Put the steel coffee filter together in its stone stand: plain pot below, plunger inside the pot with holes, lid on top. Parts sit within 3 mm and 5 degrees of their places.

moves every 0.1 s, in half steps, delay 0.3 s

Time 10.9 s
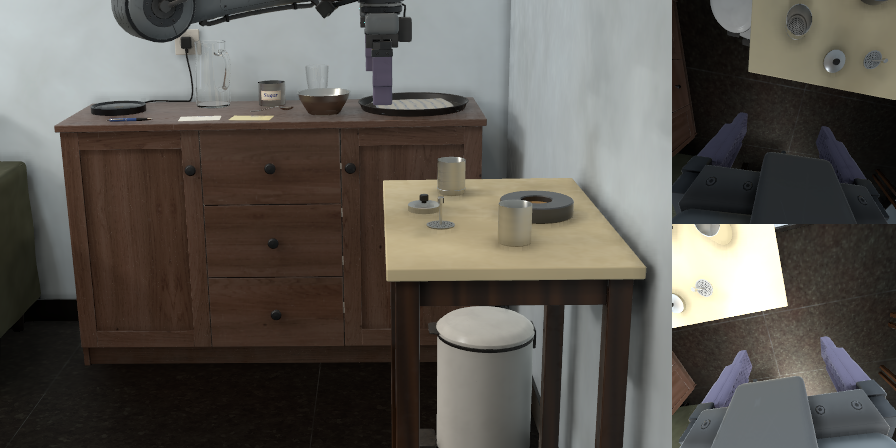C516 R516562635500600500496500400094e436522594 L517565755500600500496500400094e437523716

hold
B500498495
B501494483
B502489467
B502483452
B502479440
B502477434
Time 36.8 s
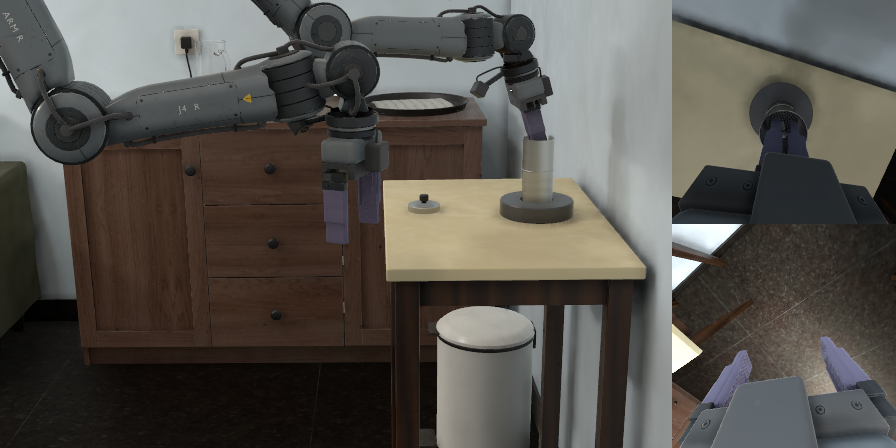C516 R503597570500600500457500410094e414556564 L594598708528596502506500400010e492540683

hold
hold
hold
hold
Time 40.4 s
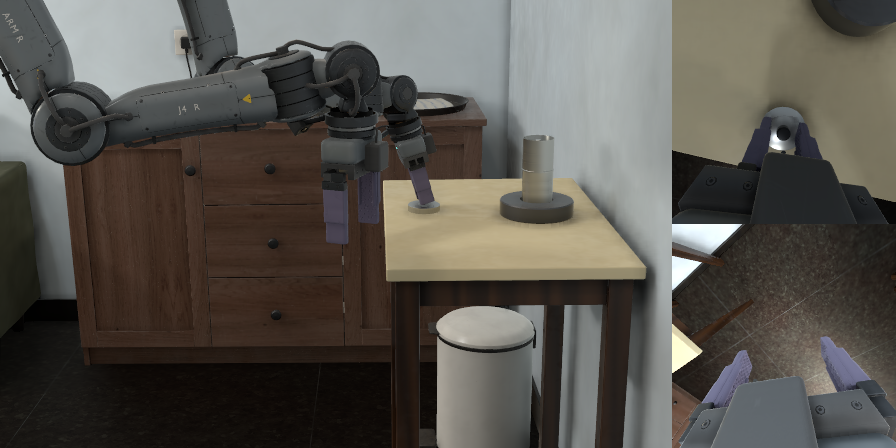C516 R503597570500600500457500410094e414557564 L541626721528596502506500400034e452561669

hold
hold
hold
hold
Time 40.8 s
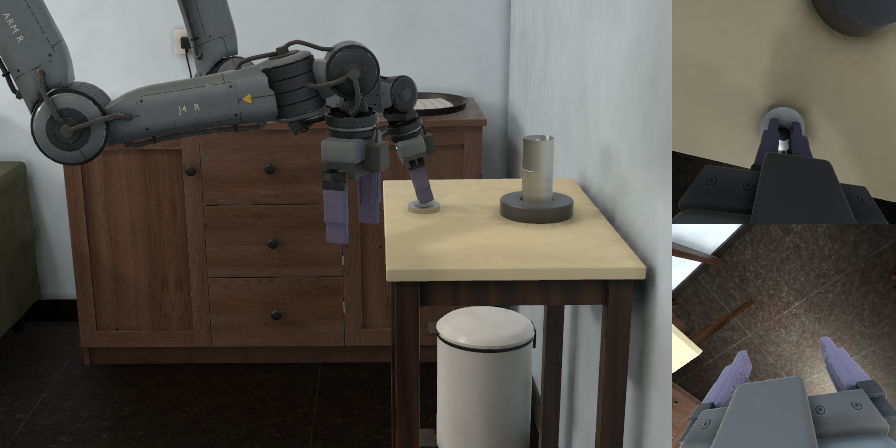C516 R503597570500600500457500410094e414557564 L541626721528596502506500400016e452561669

L500482500
L503460500
L510436498
L518418497
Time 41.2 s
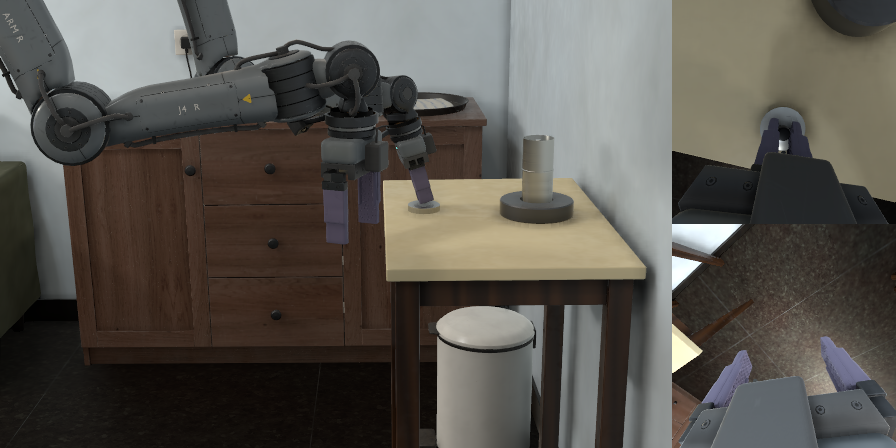C516 R503597570500600500457500410094e414557564 L541626721528596502506500400016e452561669

L538408492
L554410488
L572420482
L585434480
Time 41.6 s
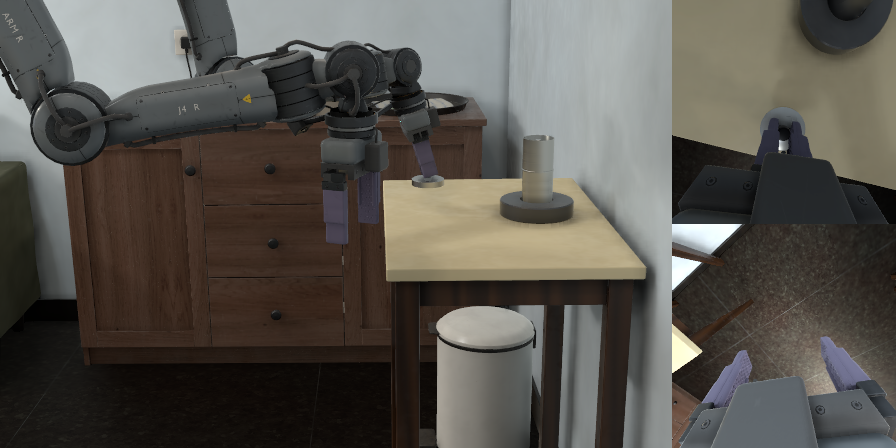C516 R503597570500600500457500410094e414557564 L544611720528596502506500400016e452561670

L592442478
L595448478
L597450477
L595450478
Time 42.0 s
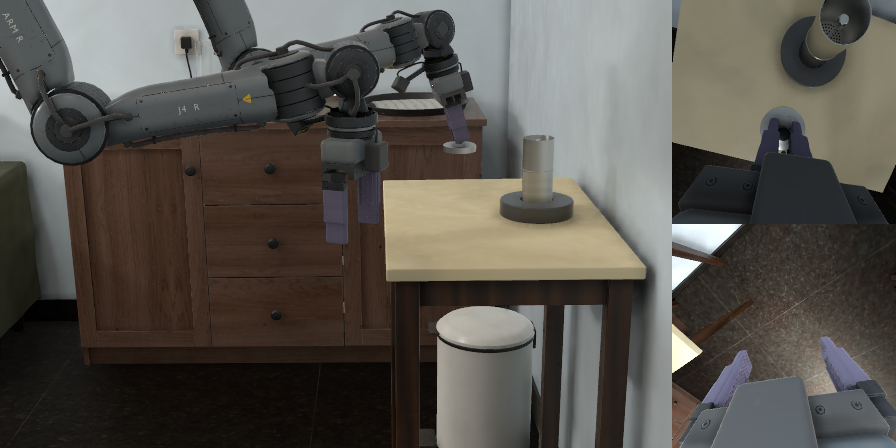C516 R503597570500600500457500410094e414557564 L558596717527596502506500400016e463558677

L589452478
L579462480
L563486485
L543510489
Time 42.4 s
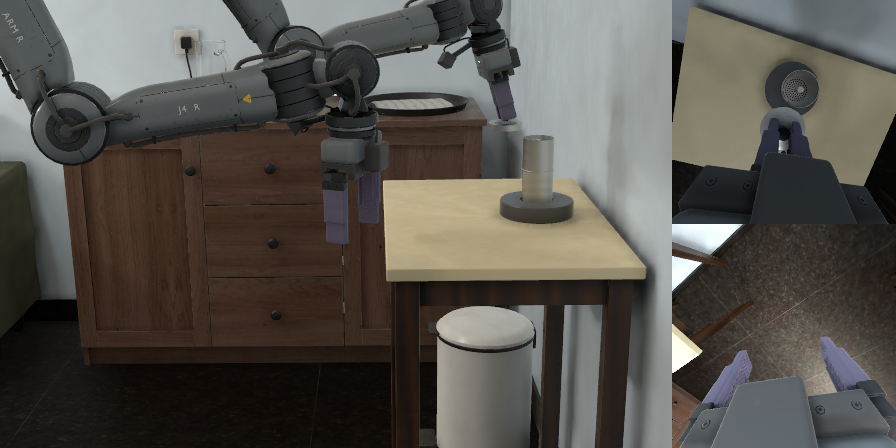C516 R503597570500600500457500410094e413557564 L582583711527596502506500400016e480549682

L524526494
L508530496
L500520500
hold
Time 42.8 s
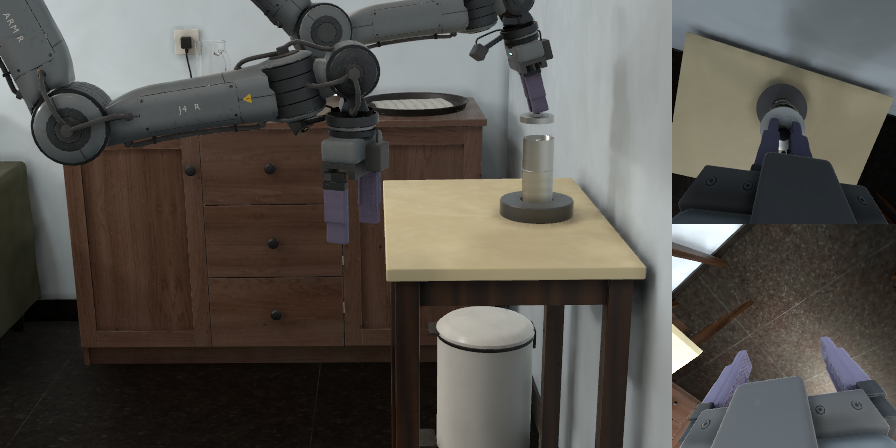C516 R503597570500600500457500410094e414557564 L594582708527596502506500400016e492540683

hold
hold
L501508498
L501516498
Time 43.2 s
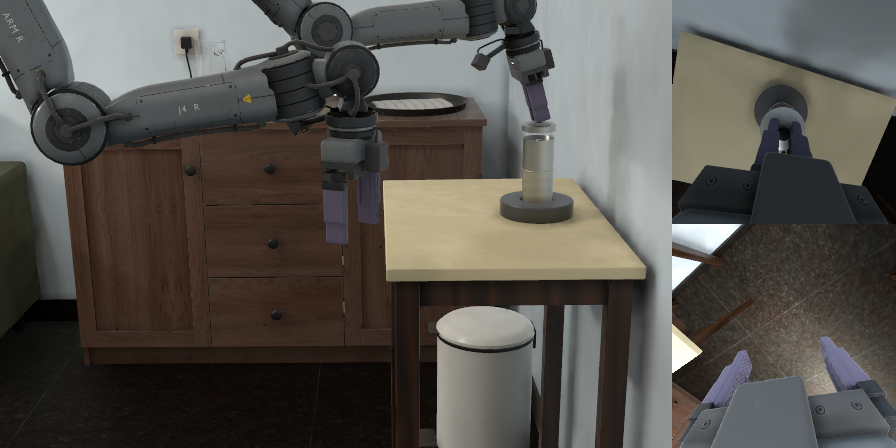C516 R503597570500600500457500410094e414557564 L594585708528596502506500400016e492539683

L500520500
L500520500
L500518500
L500514500
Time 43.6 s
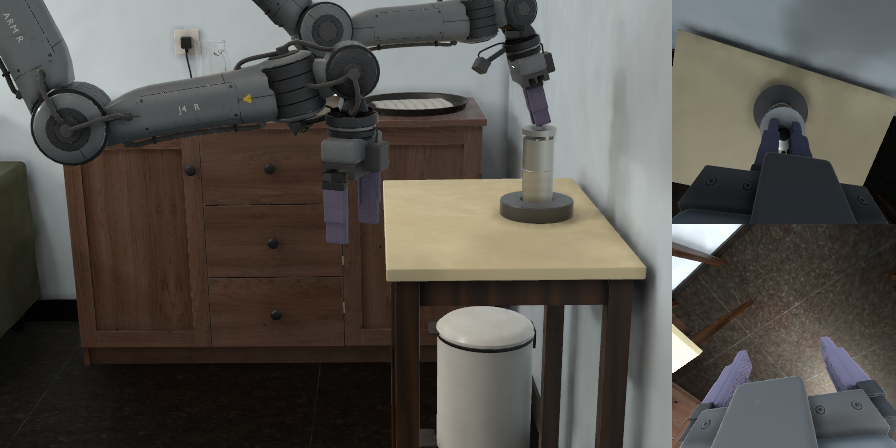C516 R503597570500600500457500410094e414557564 L595587708528596502506500400016e492539683

L500508500
hold
hold
L500500500500500500513
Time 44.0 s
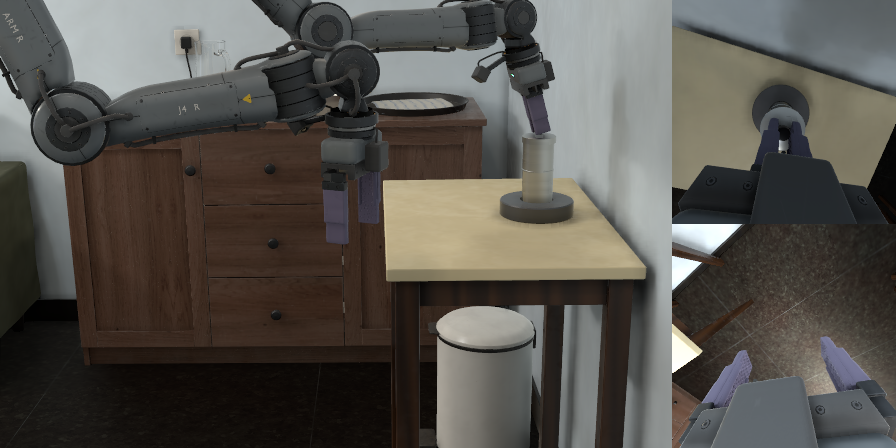C516 R503597570500600500457500410094e414557564 L595591708528596502506500400016e492540683

hold
hold
hold
hold
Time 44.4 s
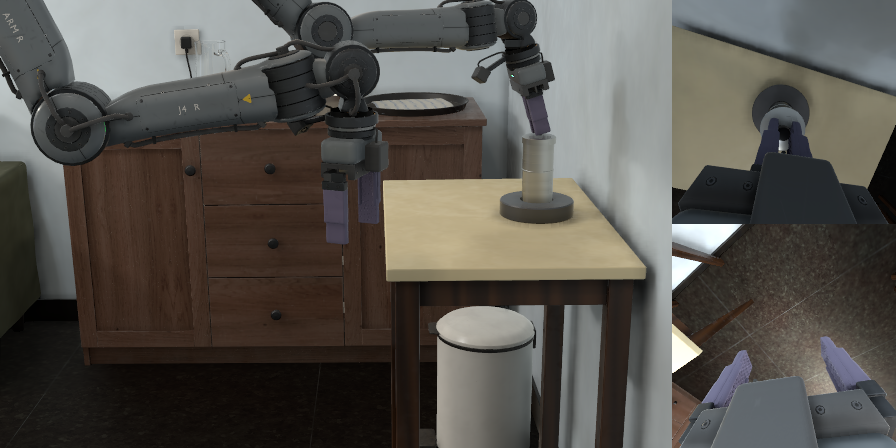C516 R503597570500600500457500410094e414557564 L595591708528596502506500400016e492540683

hold
L500492500
L500480500
L496462502500500500540
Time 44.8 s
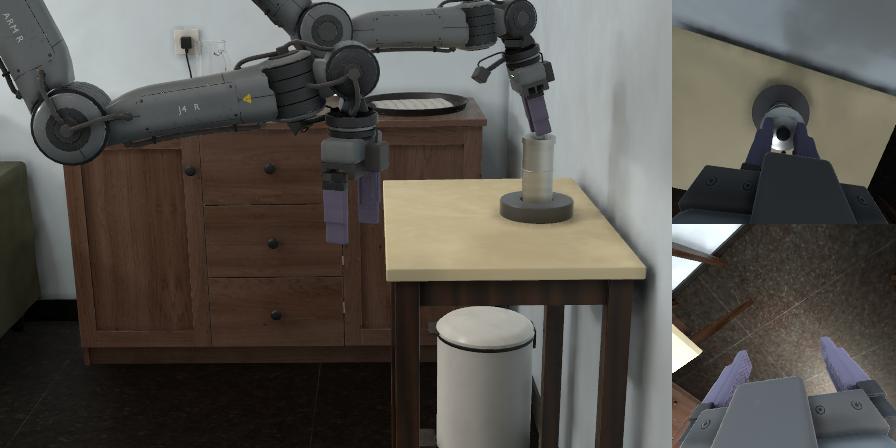C516 R503597570500600500457500410094e414557564 L595591708528596502506500400029e492540683

L490448502500500500540
L474448507500500500540
L452458514500500500540
L435468518500500500534
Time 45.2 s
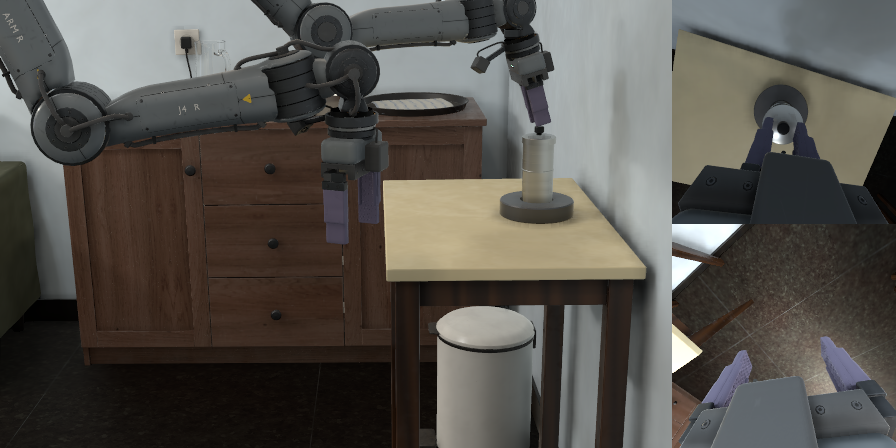C516 R503597570500600500457500410094e414557564 L594585708528596502506500400029e492540683

L432476521
L443482518
L461488512
L479494506
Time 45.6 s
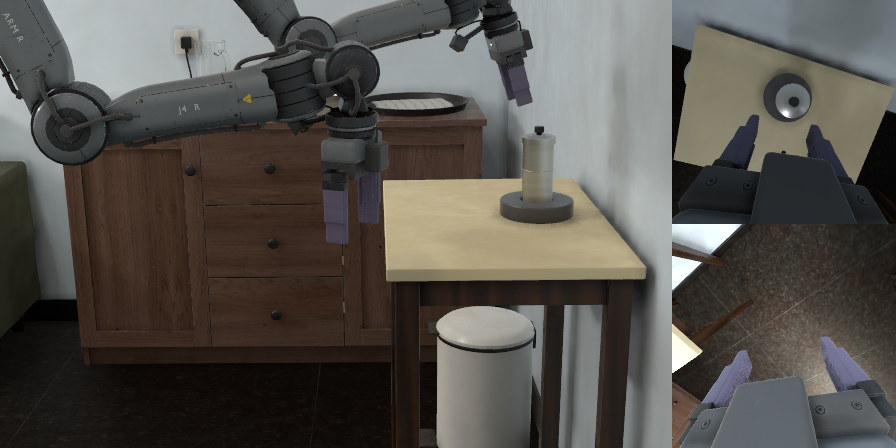C516 R503597570500600500457500410094e414557565 L583576711528596502506500400069e485545684

L493498502
L499500502
hold
hold
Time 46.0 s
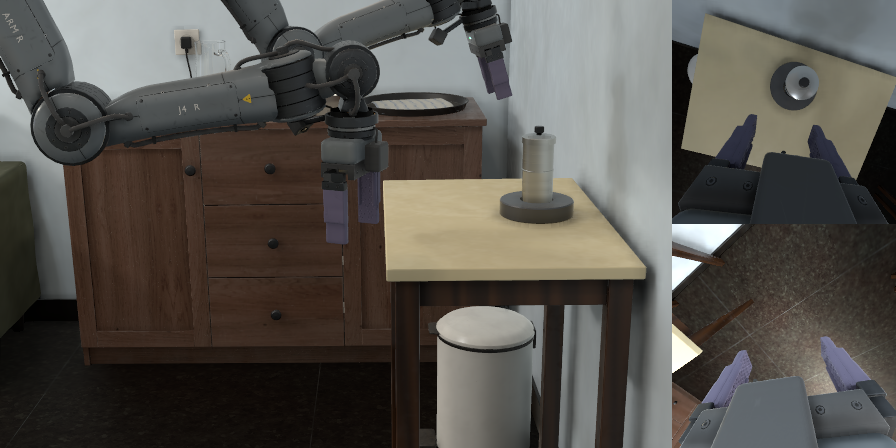C516 R503597570500600500457500410094e414557565 L575574713528596502506500400070e479549683

hold
hold
hold
hold
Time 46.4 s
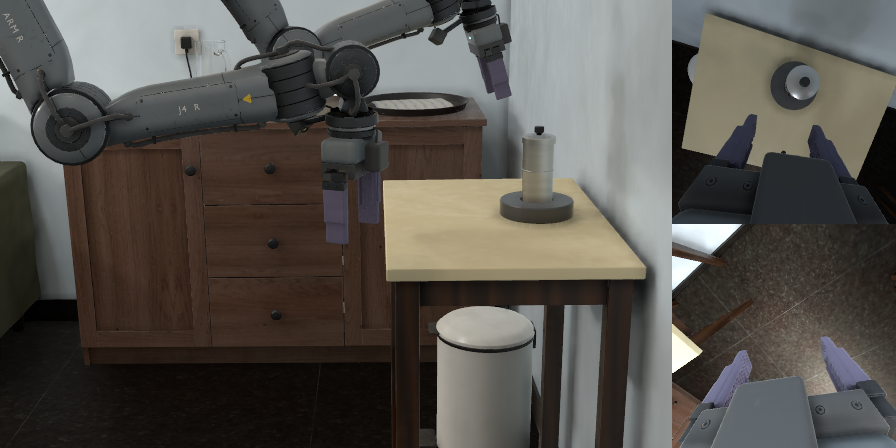C516 R503597570500600500457500410094e414557564 L575574714528596502506500400070e479549684

hold
hold
hold
hold
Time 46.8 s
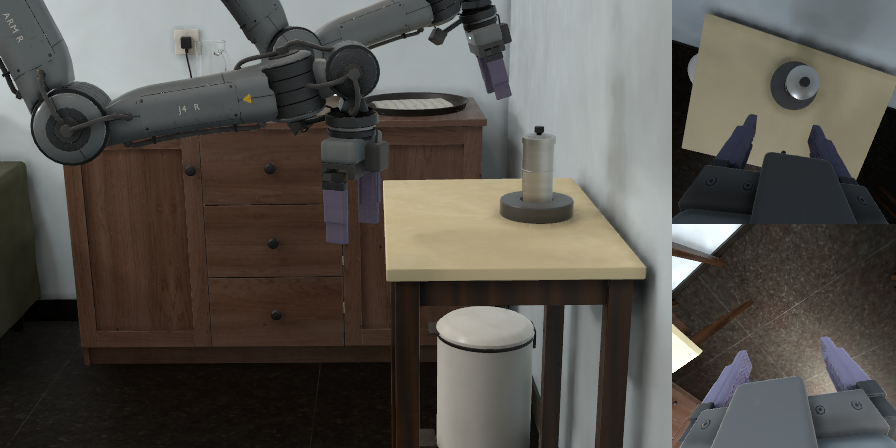C516 R503597570500600500457500410094e414557564 L575574714528596502506500400070e479549684

hold
hold
hold
hold
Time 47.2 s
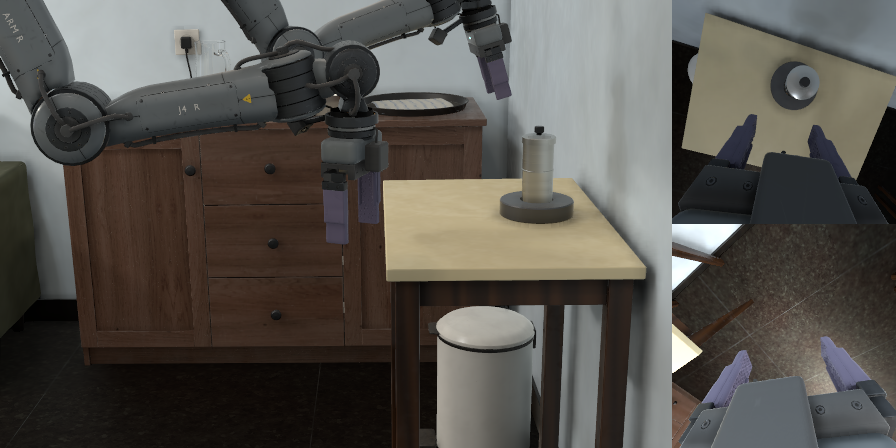C516 R503597570500600500457500410094e414557564 L575574714528596502506500400070e479549684

hold
hold
hold
hold
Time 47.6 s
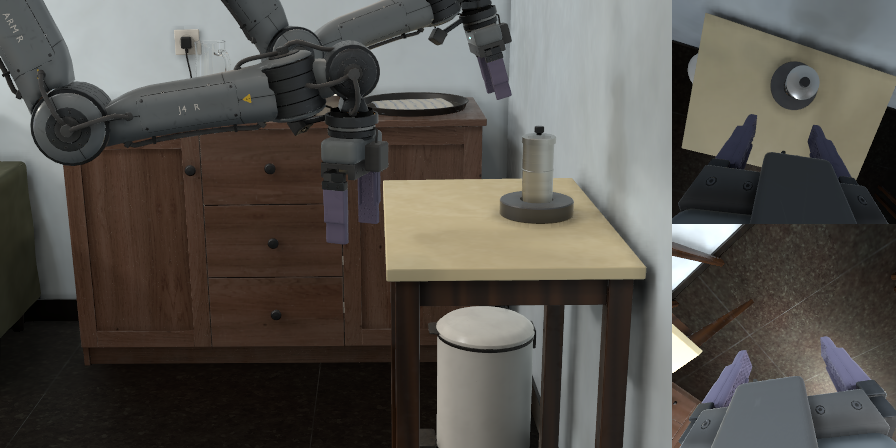C516 R503597570500600500457500410094e414557564 L575574714528596502506500400070e479549684

done
